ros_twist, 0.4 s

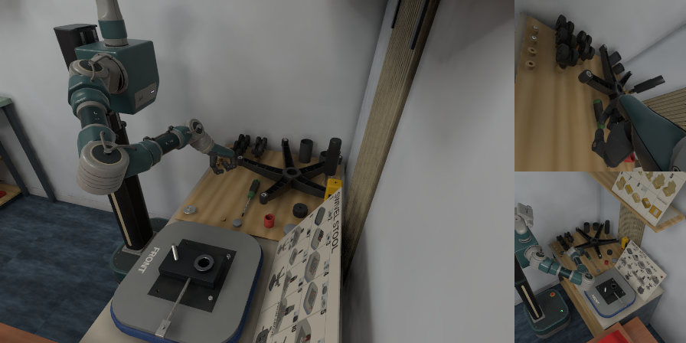R 422 -37 822, 17 -11 -98, 65 76 2, 1, tips 18 35 106, 19 59 108, 6 43 74, -10 40 66, -22 39 60. Base. Camera 741 -842 1429, -20 80 -57, 97 25 2

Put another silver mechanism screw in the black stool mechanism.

twist: {linear: {x: -0.083, y: 0.216, z: -0.006}, angular: {x: -0.03, y: -0.03, z: 0.56}}
gripper: {position: 0.001}
thumb: {thumb_x: 0.000, thumb_y: 0.000, thumb_z: 0.000}
index: {index_x: 0.000, index_y: 0.000, index_z: 0.000}
middle: {middle_x: 0.000, middle_y: 0.000, middle_z: 0.000}
ring: {ring_x: 0.000, ring_y: 0.000, ring_z: 0.000}
little: {little_x: 0.000, little_y: 0.000, little_z: 0.000}
cmd_vel: {linear: {x: 0.000, y: 0.000}, angular: {z: 0.000}}
